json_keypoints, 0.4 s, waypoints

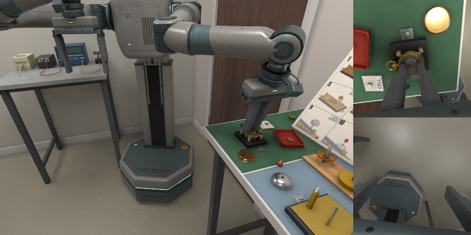R 512 -103 192, 0 0 -100, 0 -100 0, 128. L 625 458 46, -21 -9 -97, 38 -92 0, 21. Camera 1161 285 375, -87 -10 -49, -10 99 -2
{"right": {"points": [512.0, -102.9, 311.5, 511.9, -28.8, 191.6, 511.8, -176.8, 191.5]}, "left": {"points": [650.0, 468.0, 162.8, 632.4, 438.7, 46.0, 616.7, 476.7, 46.1]}}

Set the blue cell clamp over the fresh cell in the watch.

{"right": {"points": [512.2, -102.1, 311.6, 512.2, -28.0, 191.7, 511.9, -176.0, 191.5]}, "left": {"points": [646.9, 467.1, 171.0, 632.2, 432.8, 53.8, 614.6, 483.1, 53.4]}}
